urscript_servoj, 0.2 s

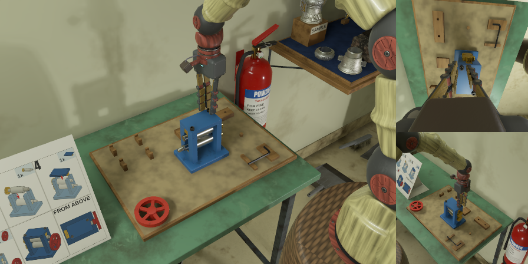R joints 10 19 31 84 1 46 83, 618 -103 184, -1 1 -100, -100 7 1, 24. Torso joints 295. Base. Camera -43 548 880, 56 -51 -65, -69 -73 -2
servoj([0.1814, 0.3346, 0.5496, 1.4706, 0.0168, 0.7949, 1.4457])
rq_move(209)
set_torso([0.295])
set_base([0.000, 0.000, 0.0000])

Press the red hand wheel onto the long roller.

servoj([0.1818, 0.3250, 0.5540, 1.4798, 0.0158, 0.7846, 1.4388])
